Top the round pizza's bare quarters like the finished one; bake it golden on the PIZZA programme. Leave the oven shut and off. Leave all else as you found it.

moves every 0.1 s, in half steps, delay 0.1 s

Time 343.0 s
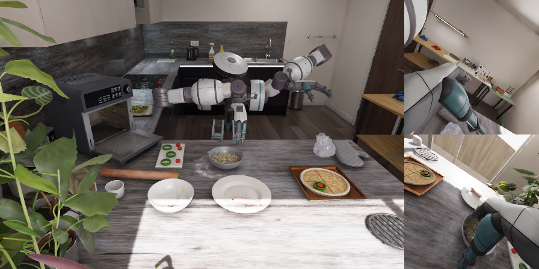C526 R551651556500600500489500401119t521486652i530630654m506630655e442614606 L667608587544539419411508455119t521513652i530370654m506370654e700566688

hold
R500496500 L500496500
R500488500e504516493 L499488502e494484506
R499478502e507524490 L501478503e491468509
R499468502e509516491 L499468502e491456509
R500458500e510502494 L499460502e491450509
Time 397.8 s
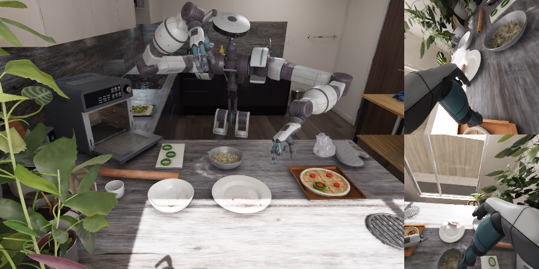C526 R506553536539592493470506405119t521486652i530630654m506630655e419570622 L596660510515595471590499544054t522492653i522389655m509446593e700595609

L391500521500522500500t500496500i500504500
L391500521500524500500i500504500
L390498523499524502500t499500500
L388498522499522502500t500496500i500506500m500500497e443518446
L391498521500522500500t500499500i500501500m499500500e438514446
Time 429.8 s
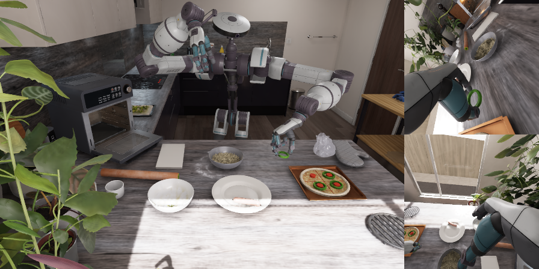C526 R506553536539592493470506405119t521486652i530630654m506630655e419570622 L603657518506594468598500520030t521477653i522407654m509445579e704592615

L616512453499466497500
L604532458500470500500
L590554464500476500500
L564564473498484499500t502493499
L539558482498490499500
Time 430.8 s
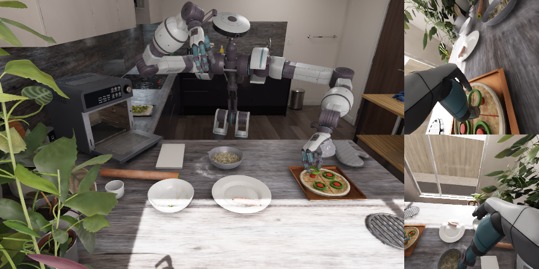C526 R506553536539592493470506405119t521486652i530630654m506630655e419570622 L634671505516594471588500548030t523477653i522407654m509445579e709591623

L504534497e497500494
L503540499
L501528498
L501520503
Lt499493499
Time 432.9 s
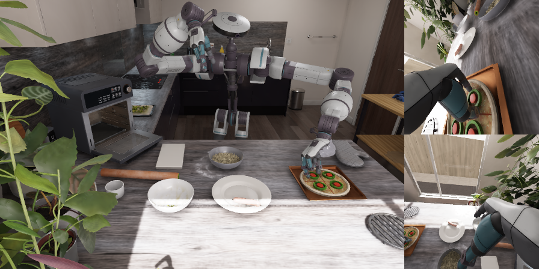C526 R506553536539592493470506405085t521486652i522629653m509555593e419571622 L635678505516594471588500548030t521476653i522407654m509445579e708592622

R516548491501514503500t500507501i500490501 Lt500501500i500499500
R519556490499516502500t500509501i500494500 L499494497
R522564489499518502500i500497500 L501472498i500499500
R520564488499518502500t500506500 L500442500t500501500i500499500
R520566488499518502500t500501500i500497500e510520490 L499414502t500503500i500498500m500500502
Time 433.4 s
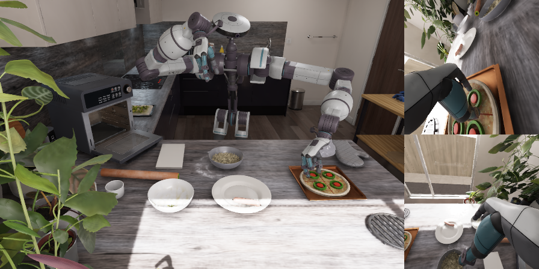C526 R510568533537592488457505410069t522497653i522617654m509555593e422577620 L635674505516594471588500548032t521478653i521406655m509445579e709590623

R522566489500518504500t500505501i500493501m500500498 L494402499502500501500t500506500i500494500m500501507
R522566489500518504500t500501500i499500500m500499500 L480400487507498504500i500495500m500502509
R523566487499518502500t500502500i500502500m500500501 L460410476514498508500m500501509
R522568485499518502500 L438426462519498510500m500500507
R520566484499518502500 L426438451523496512500t500501500
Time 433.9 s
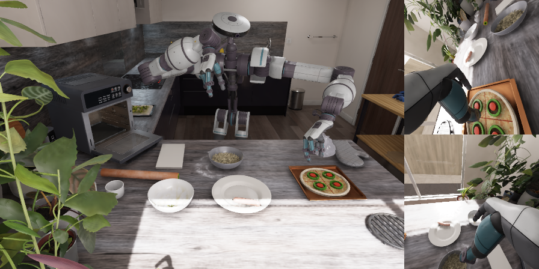C526 R516585530532593482442504418064t522500653i521615655m509554593e426583616 L629650502513597477587500549040t521484653i521400655m509447589e706590617

R520566484501518503500e523520483 L419448448524496515500e439514411
R521566486501518503500e525520484 L417454448525496516500
R522564489498518504500e527522483 L416452450525496516500
R524568490498518504500e530528482 L416456450525496516500
R522568489499520502500e531528480 L417458448525496516500
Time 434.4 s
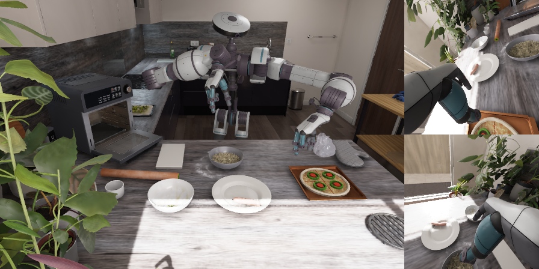C526 R521603526526594476430502429064t522500653i522615655m509555593e433590611 L606636490499600501586501552040t521484653i521400655m509446592e687593593

R523564487499518502500 L415456447525496516500
R520564488501518503500 L416460450524496515500
R520556488499516502500 L417458451524494515500
R516544491499514502500 L431464459520496513500
R512534495499510502500 L446474469516498509500
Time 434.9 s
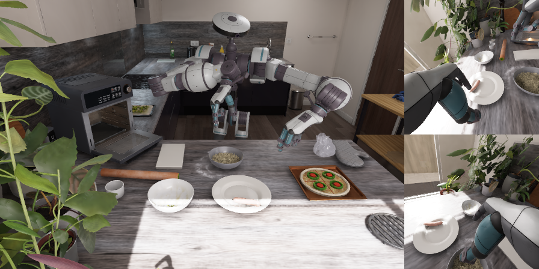C526 R527619522521594472419501441064t522500653i522615655m509555593e441597607 L583625477484596524583500555040t521484653i521400655m509446592e662592574

R505518498 L471484482507498504500
hold
hold
hold
hold
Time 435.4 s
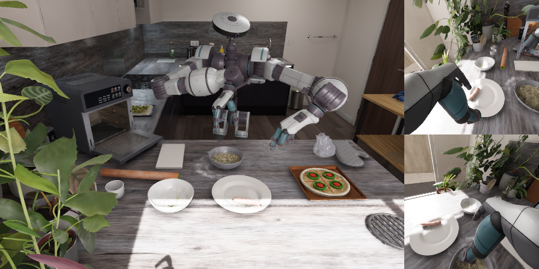C526 R528623522519594471417500444064t522500653i522615655m509555593e443599606 L578622475481594528583500556040t521484653i521400655m509446592e657592571

hold
L498502499
R499500497 L498502499
hold
R500500500
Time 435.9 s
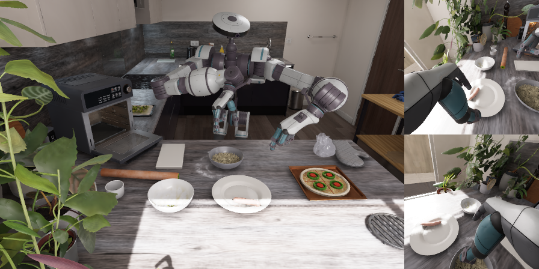C526 R527623522519594471417500444064t522500653i522615655m509555593e443599606 L578623474481594528583500556040t521484653i521400655m509446592e657592571

hold
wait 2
B499502499
B498504498
B497505498
B497507497
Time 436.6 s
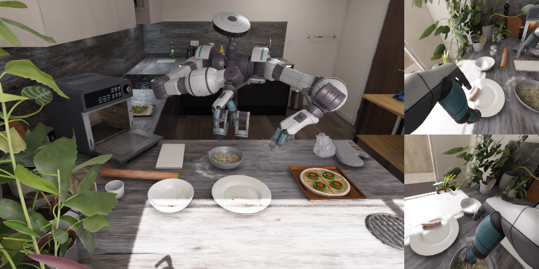C526 R528623522519594471417500444064t522500653i522615655m509555593e444599607 L578623474482594528583500556040t521484653i521400655m509446592e658592571

B496509496
B494512495
B493513495
B493515494
B492517493
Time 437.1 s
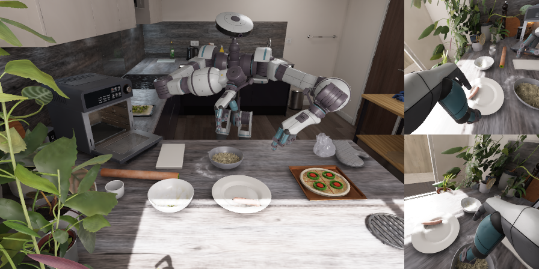C526 R531623523519594471416500446064t522500653i522615655m509555593e449599610 L581623475482594529584500554040t521484653i521400655m509446592e663592570

B491519492
B490520491
B490522491
B489523490
B488525490
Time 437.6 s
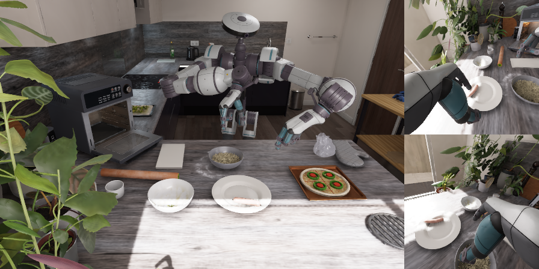C526 R537623526518594470414500448064t522500653i522615655m509555593e458599615 L585623476483594529586500552040t521484653i521400655m509446592e670592568

B487527489
B486528488
B486529487
B485531487
L500500500 B484532487
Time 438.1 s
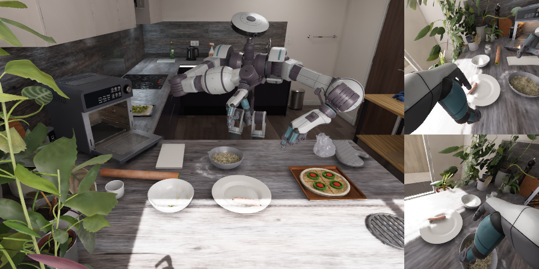C526 R545623529517594470412500452064t522500653i522615655m509555593e468599620 L591623477484594530588500548040t521484653i521400655m509446592e679592566

B484533486
B484535486
B483536485
B482537485
B482537484
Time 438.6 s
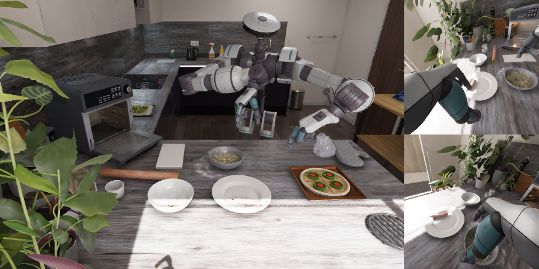C526 R557623532515594469410500457064t522500653i522615655m509555593e487599629 L600623478486594531590500543040t521484653i521400655m509446592e694592562

B482538484
B481539484
B481540483
B481541483
B481541483
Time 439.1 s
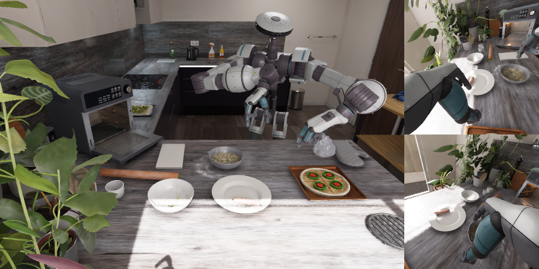C526 R568623535513594468408500462064t522500653i522615655m509555593e502599635 L608623479488594531592500538040t521484653i521400655m509446592e705592558

B480541483
B480541482
B480542482
B480542483
B480542483
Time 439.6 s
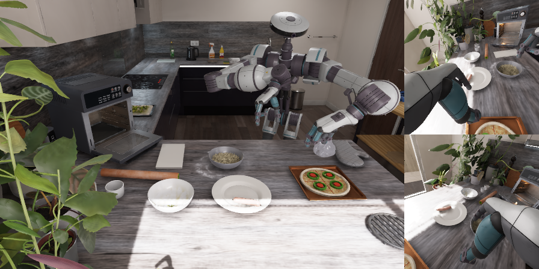C526 R581623538511594467405500468064t522500653i522615655m509555593e522599641 L617623479490594532595500532040t521484653i521400655m509446592e720592551

B480542482
B480542482
B480542483
B480542483
B481541483
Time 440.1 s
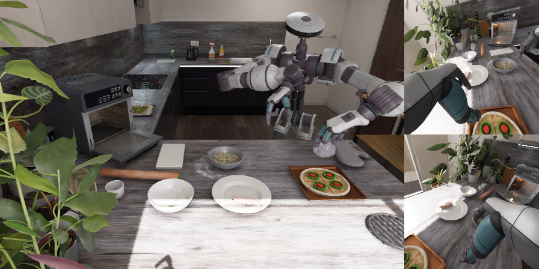C526 R595623539509594467403500474064t522500653i522615655m509555593e543599647 L628623478492594533597500526040t521484653i521400655m509446592e734592544

B481541483
B481540483
B481539483
B481539484
B482538484
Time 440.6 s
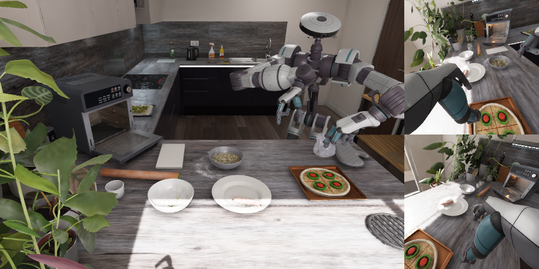C526 R610623540506594466402500481064t522500653i522615655m509555593e567599651 L638623476494594533598500519040t521484653i521400655m509446592e750592534

B482537484
B483536485
B483535486
B484534486
B484533486
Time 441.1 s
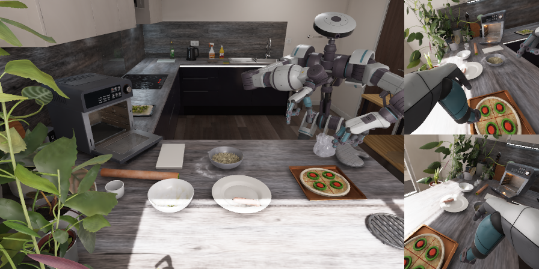C526 R622623540504594466401500486064t522500653i522615655m509555593e585599653 L646623475496594534599500513040t521484653i521400655m509446592e761592526

B485531487
B486530487
B486529488
B487527489
B488526489
